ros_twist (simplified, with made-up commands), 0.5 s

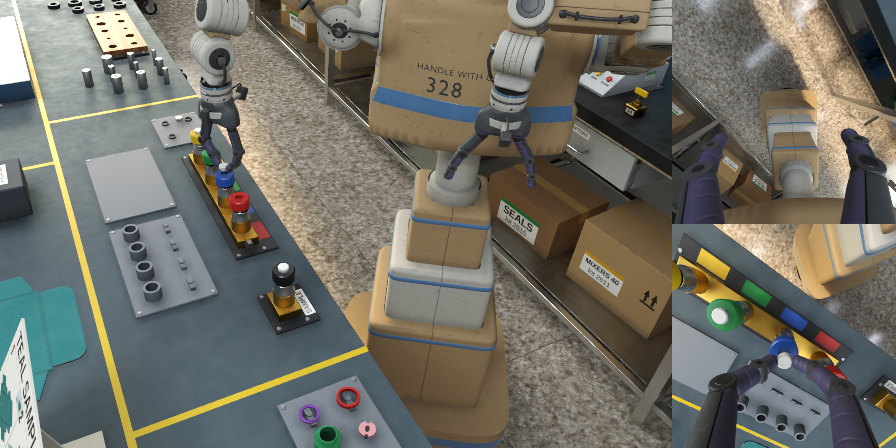R 233 -489 124, 0 0 -100, 40 92 1, 14, tips 0 -15 146, 0 16 147. L 282 31 193, 0 0 -100, 0 -100 0, 126, tips 0 75 146, 0 -74 147. Base. Camera 1257 -131 828, -77 -9 -63, -15 99 4

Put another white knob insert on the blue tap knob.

right_twist: {linear: {x: -0.001, y: 0.001, z: -0.024}, angular: {x: 0.00, y: 0.00, z: 0.00}}
right_gripper: {position: 0.000}
right_thumb: {thumb_x: 0.000, thumb_y: 0.000, thumb_z: 0.000}
right_index: {index_x: 0.000, index_y: 0.000, index_z: 0.000}
left_twist: {linear: {x: 0.000, y: 0.000, z: 0.000}, angular: {x: 0.00, y: 0.00, z: 0.00}}
left_gripper: {position: 0.126}
left_thumb: {thumb_x: 0.000, thumb_y: 0.000, thumb_z: 0.000}
left_index: {index_x: 0.000, index_y: 0.000, index_z: 0.000}
cmd_vel: {linear: {x: 0.000, y: 0.000}, angular: {z: 0.000}}
